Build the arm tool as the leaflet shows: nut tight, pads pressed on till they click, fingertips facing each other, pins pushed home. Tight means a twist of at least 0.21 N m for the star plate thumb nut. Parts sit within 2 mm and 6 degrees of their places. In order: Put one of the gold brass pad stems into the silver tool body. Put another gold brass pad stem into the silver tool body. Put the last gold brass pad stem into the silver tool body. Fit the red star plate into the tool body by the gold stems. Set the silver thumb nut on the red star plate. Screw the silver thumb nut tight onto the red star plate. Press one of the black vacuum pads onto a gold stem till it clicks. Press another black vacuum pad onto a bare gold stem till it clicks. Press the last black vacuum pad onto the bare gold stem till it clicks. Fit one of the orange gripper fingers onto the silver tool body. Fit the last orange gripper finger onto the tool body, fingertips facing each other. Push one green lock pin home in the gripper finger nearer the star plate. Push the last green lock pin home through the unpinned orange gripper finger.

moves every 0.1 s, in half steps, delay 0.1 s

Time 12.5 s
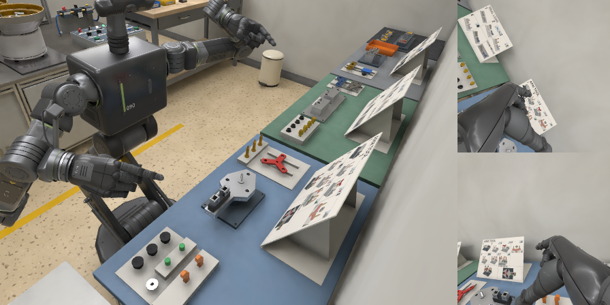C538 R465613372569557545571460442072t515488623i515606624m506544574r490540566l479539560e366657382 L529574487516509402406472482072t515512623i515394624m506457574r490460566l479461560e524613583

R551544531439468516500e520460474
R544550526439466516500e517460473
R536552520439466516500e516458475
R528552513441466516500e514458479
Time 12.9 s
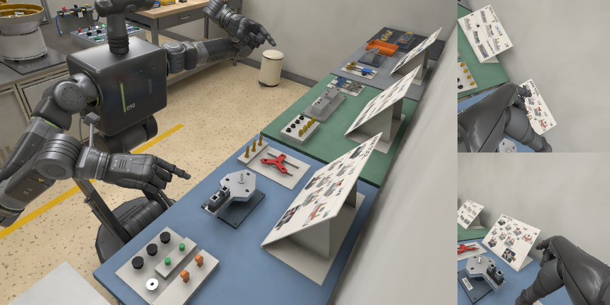C538 R474625378551581529586453482072t515488623i515606624m506544574r490540566l479539560e370649376 L529574487516509402406472482072t515512623i515394624m506457574r490460566l479461560e524613583

R521552506443466515500e509458482
R514554502444466517500e505458483
R508552494447468514500e502460486
R504548489452470513500e501464489
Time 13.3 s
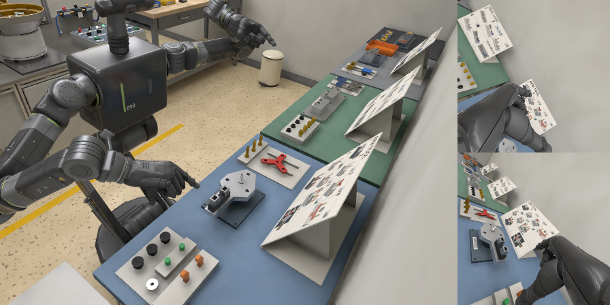C538 R478637378536593503591464522072t515488623i515606624m506544574r490540566l479539560e372640372 L529574487516509402406472482072t515512623i515394624m506457574r490460566l479461560e524613583

R499546486457470514500e498466491
R495540484462472513500e497470493
R492536481468476511500e493476495
R491532482472478510500e495478497
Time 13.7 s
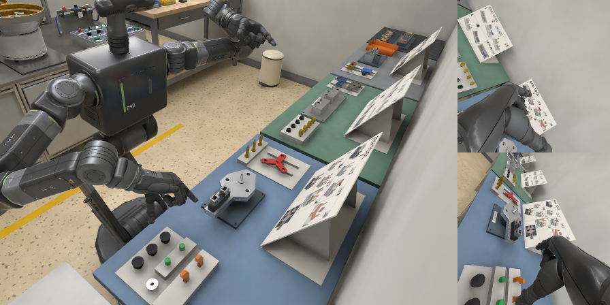C538 R477646374529594481586483549072t515488623i515606624m506544574r490540566l479539560e372633370 L529574487516509402406472482072t515512623i515394624m506457574r490460566l479461560e524613583

R492526483476482509500e495478497
R492520486481486508500e497482497
R493516488487490506500e496490498
R494508492490492503500e497494500
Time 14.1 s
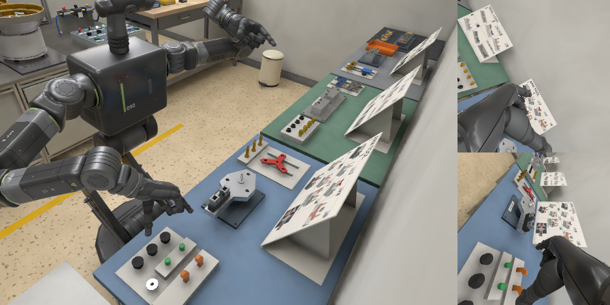C538 R476652370527591469580497561072t515488623i515606624m506544574r490540566l479539560e372629369 L529574487516509402406472482072t515512623i515394624m506457574r490460566l479461560e524613583

R497504497e500496500
hold
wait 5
R498496501
hold
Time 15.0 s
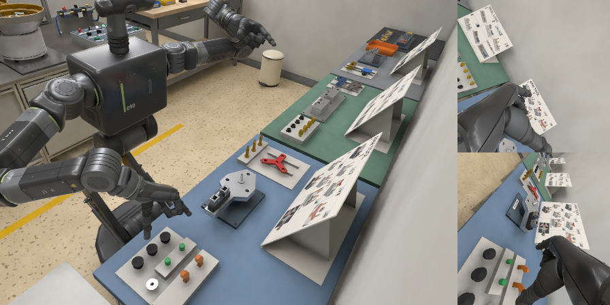C538 R475653369527591467578500563072t515488623i515606624m506544574r490540566l479539560e371628369 L529574487516509402406472482072t515512623i515394624m506457574r490460566l479461560e524613583

hold
hold
hold
L497500497501502502500
L494504492501506504500
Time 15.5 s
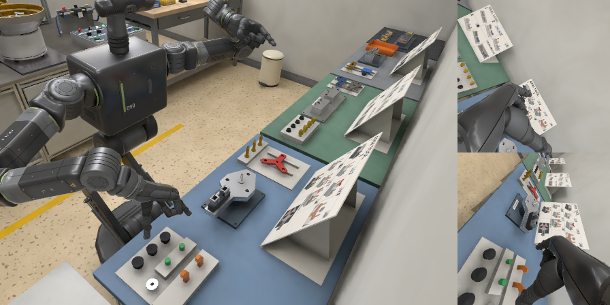C538 R475652369527591467578500563072t515488623i515606624m506544574r490540566l479539560e371628369 L529574487516509402406472482072t515512623i515394624m506457574r490460566l479461560e524613583

L489508486501510507500
L481512479500516510500e500502503
L474516474502522512500e497500503
L468518470501526517500e500502503
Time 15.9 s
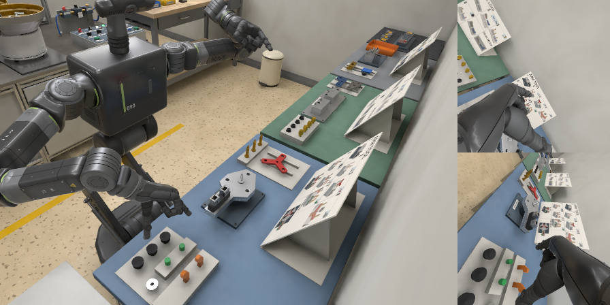C538 R475652369527591467578500563072t515488623i515606624m506544574r490540566l479539560e371628369 L526576484507510401406467490072t515512623i515394624m506457574r490460566l479461560e524613582

L461520467499530521500e500504497
L454520465500534526500e502502496
L445516464498536530500e503502497
L440512467496538534500e503502497
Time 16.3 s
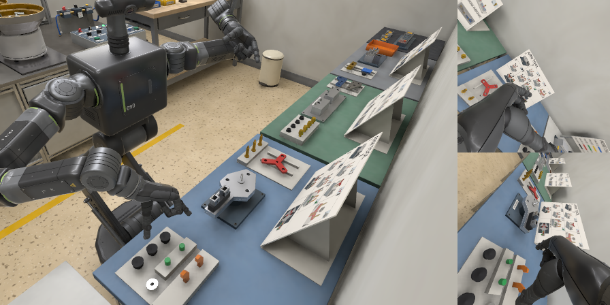C538 R475652369527591467578500563072t515488623i515606624m506544574r490540566l479539560e371628369 L516581477483509402413452511072t515512623i515394624m506457574r490460566l479461560e524614582

L435506470493542539500e502506499
L433498474490542544500e502508499
R501498502 L432486480487542551500e502506496
L436474485484540557500e502506496
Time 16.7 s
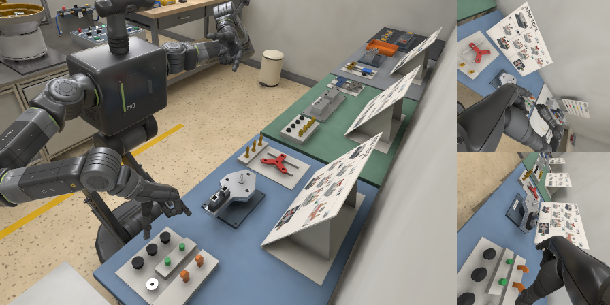C538 R475652369527591467578500563072t515488623i515606624m506544574r490540566l479539560e371628369 L501581471455494411438431537072t515512623i515394624m506457574r490460566l479461560e525615581

L446460490483538562500e503506495
L459446494481536569500e503506495
L478436498479532573500e503510495
L500432497479524579500e503512495
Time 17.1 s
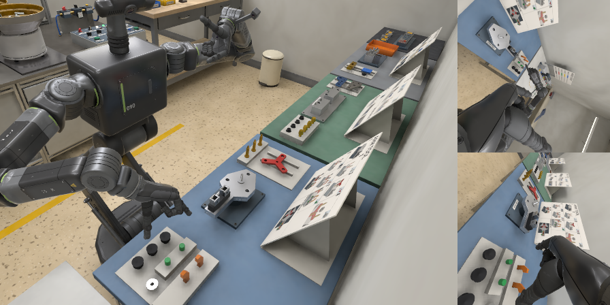C538 R475652369527591467578500563072t515488623i515606624m506544574r490540566l479539560e371628369 L491570469444459428486419557072t515512623i515394624m506457574r490460566l479461560e526616580

L523428497480518583500e503510495
L549432494482512586500e503508495
L575440491485506589500e504508492
L600456486487500593500e504510492
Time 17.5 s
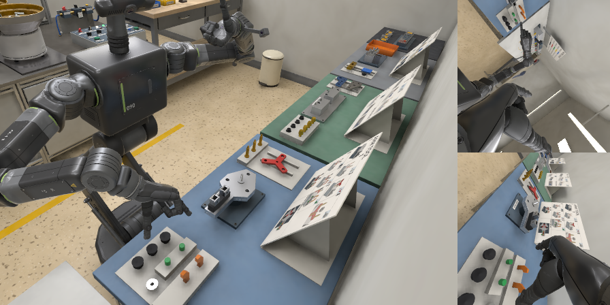C538 R475653369527591467578500563072t515488623i515606624m506544574r490540566l479539560e371628369 L498555468473424441539436566072t515512623i515394624m506457574r490460566l479461560e526617578

L617476483491494594500e504512492
L629502478499488594500e502508493
L636530475504484591500
L635558473510482592500e504510492
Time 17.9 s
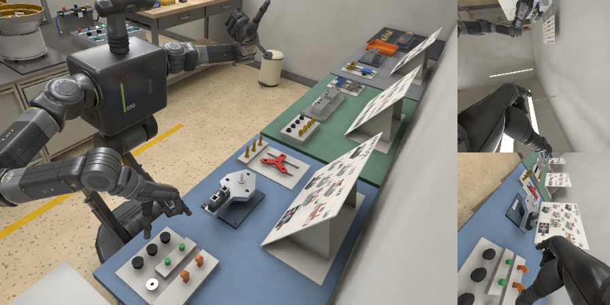C538 R475652369527591467578500563072t515488623i515606624m506544574r490540566l479539560e371628369 L526552464531423445566476571072t515512623i515394624m506457574r490460566l479461560e527619577

L628584474514482591500e504512492
L616610475522482588500e502510493
L599626482527480584500e502508496
L578638488531482580500e502506496
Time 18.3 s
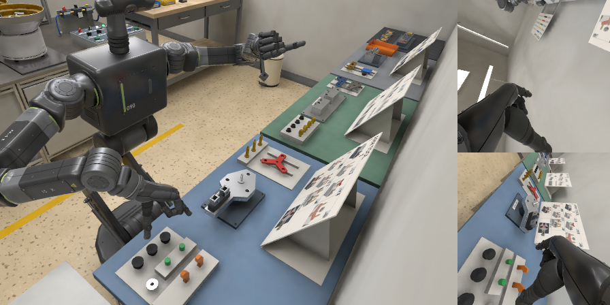C538 R475652369527591467578500563072t515488623i515606624m506544574r490540566l479539560e371628369 L554573459576466445561509579072t515512623i515394624m506457574r490460566l479461560e528621576

L556644493533484576500e503508495
L536646500535486572500e502508493
L515644506536490566500e502508496
L497632513535494562500e500504497
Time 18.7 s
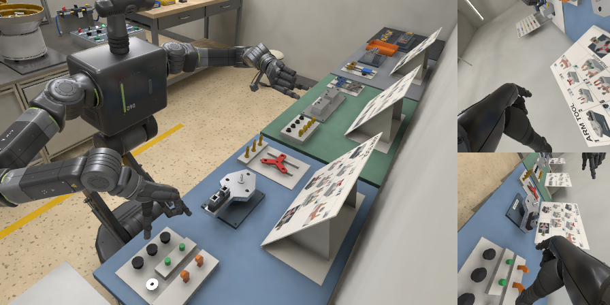C538 R475652369527591467578500563072t515488623i515606624m506544574r490540566l479539560e371628369 L565606458585523453544517588072t515512623i515394624m506457574r490460566l479461560e528623574

L484624518536496558500e502506496
L474610521534498552500
L468600524532498549500
L465580523528500541500
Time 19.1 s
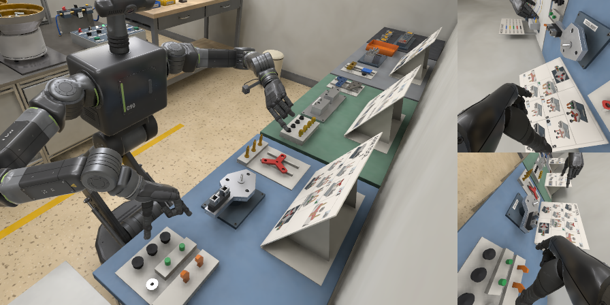C538 R475653369527591467578500563072t515488623i515606624m506544574r490540566l479539560e371628369 L561633462569565466536510593072t515512623i515394624m506457574r490460566l479461560e528624574

L462568523526502538500
L465554523522502531500
L468542521519502526500
L473532517515502521500
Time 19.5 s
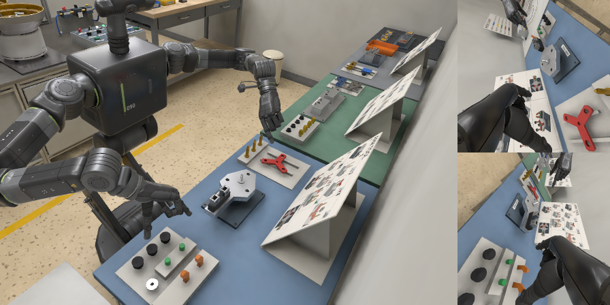C538 R475653369527591467578500563072t515488623i515606624m506544574r490540566l479539560e371628369 L553648467549585479535503594072t515512623i515394624m506457574r490460566l479461560e528625573

L479522512511502517500
L486514508506502511500
hold
L497500503501500502500
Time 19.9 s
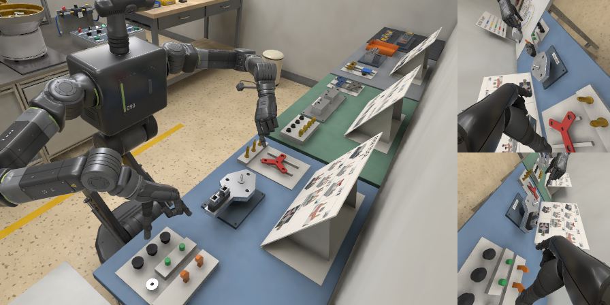C538 R475653369527591467578500563072t515488623i515606624m506544574r490540566l479539560e371628369 L549653470539591484536500593072t515512623i515394624m506457574r490460566l479461560e528626573

hold
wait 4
L500496503
hold
hold
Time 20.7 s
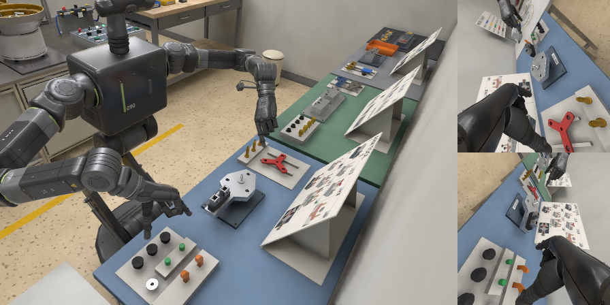C538 R475653369527591467578500563072t515488623i515606624m506544574r490540566l479539560e371628369 L549653470539591485536500593072t515512623i515394624m506457574r490460566l479461560e528626573

hold
Rt500505501i500495501 L497502515500498500500t500495501i500505501
Rt500511502i500490502 L496506534500494500500t500489502i500511502
Rt500512501i500488501 L494512559500488500500t500489501i500512501
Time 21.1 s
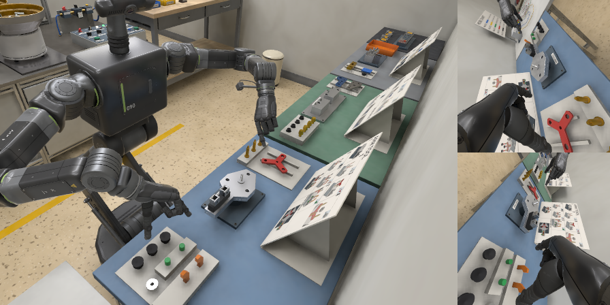C538 R475653369527591467578500563067t515491624i515602625m506544574r490540566l479539560e371628369 L548653472539591485535500594067t515509624i515398625m506457574r490460566l479461560e528625574

Rt500512500i500487500 L494518579501484502500t500488500i500513500
Rt500510500i500489500 L494522587501484502500t500490500i500511500
Rt500511500i500488500 L494522585501484502500t500489500i500512500
Rt500512500i500488500 L494518569500488503500t500488500i500512500
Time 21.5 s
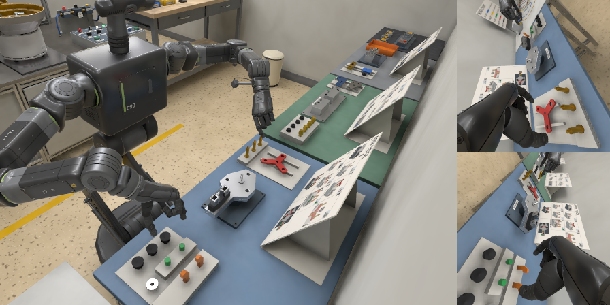C538 R475652369527591467578500563044t515506625i515586625m506544574r490540566l479539560e371628369 L547657488540591490525500597044t515494625i515415625m506457574r490460566l479461560e520622588

Rt500511500i500489500 L495510545500492503500t500490500i500512500
Rt500509500i500495500 L499504521t500490500i500512500
Rt500501500i500496500 L499502506t500491500i500505500
Rt500512498i501485497m500500498r500501498l500500498 Lt500495500
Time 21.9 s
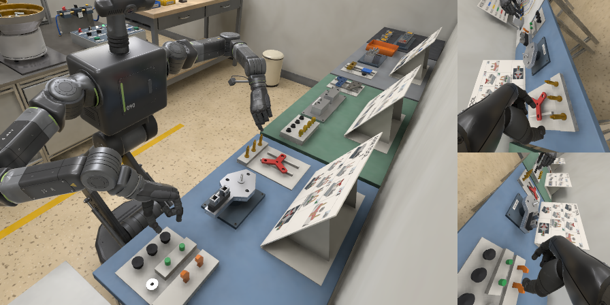C538 R475652369527591467578500563025t515519625i516574625m506544574r490540566l479539560e371628369 L547659496540591492520500598023t515481625i516430626m506457574r490460566l479461560e512618597

Rt500502500i500499500m500500501r500501500l501500500 Lt500494499i500509498m500500499r500500499l500500499
Rt500510498i500493498m500500499r500500499l500500499 L500498500t500499500i500503500m500500501r500499500
Rt500496500i499507501m500500501r500500501l500500501 Lt500496500i500503500m500500501
Lt500494499i500503499m500500501
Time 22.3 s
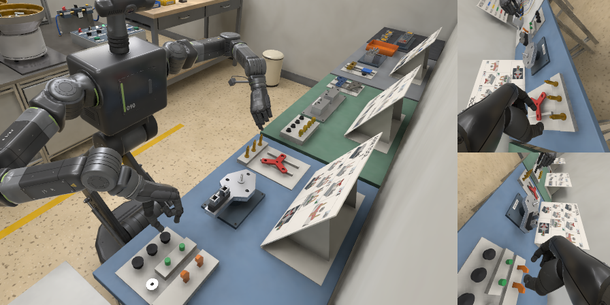C538 R475652369527591467578500563014t515526624i516567624m506544573r490540565l479539559e371628369 L547660496539592492520500598016t515476624i516434625m506457574r490460566l478461559e512618597

Rt500495501 Lt501480494i502518494m500500498r500500498l501500498
Lt500498500i500501500m500499500r500501500l501500501
Lt501492498i501507499m500499498r500500499l500500499
Lt499509503i498490503m500500501r500500501l500500501
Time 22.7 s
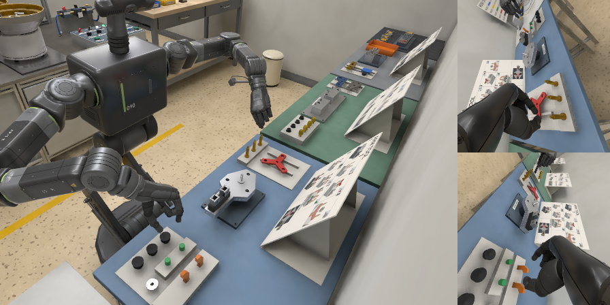C538 R475652369527591467578500563022t515521624i515573625m506544574r490541566l479539560e371628369 L547659496539592492520500598001t516465622i516442623m506456573r490460565l479461559e512618597

Ll500500501
hold
hold
L501508502
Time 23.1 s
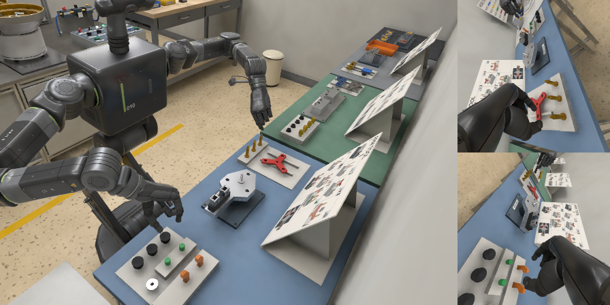C538 R475652369527591467578500563022t515521624i515573625m506544574r490541566l479539560e371628369 L547659496539592492520500598011t515472624i515435625m506457574r490460566l479461560e512618597

L503520503500498500500
L504538505
L503552503
L503556503
